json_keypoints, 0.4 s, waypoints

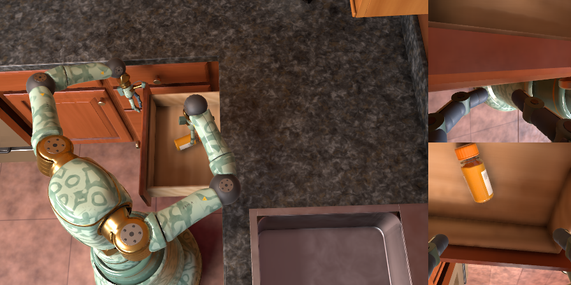R 398 11 927, -15 14 -98, -57 -82 -3, 72, tips 0 -41 96, 0 41 96. L 369 258 796, -10 -54 -84, -67 -59 46, 16, tips 0 14 97, 0 -13 97. Camera 70 -543 2330, 23 31 -92, 70 -71 -6
{"right": {"points": [416.5, -5.8, 1044.7, 424.2, 48.6, 928.6, 372.1, -26.8, 926.0], "thumb": [0.0, -41.2, 96.5], "index": [0.0, 41.4, 96.4]}, "left": {"points": [380.9, 322.6, 896.7, 357.5, 247.3, 804.6, 381.4, 268.2, 788.3], "thumb": [0.0, 13.6, 96.6], "index": [0.0, -13.0, 96.7]}}

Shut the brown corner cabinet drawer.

{"right": {"points": [380.7, -78.7, 1066.9, 414.3, -41.9, 948.6, 366.8, -120.1, 946.1], "thumb": [0.0, -41.3, 96.5], "index": [0.0, 41.1, 96.5]}, "left": {"points": [407.2, 291.9, 894.1, 394.2, 210.3, 805.2, 415.1, 234.0, 787.7], "thumb": [0.0, 13.8, 96.9], "index": [0.0, -13.3, 96.7]}}
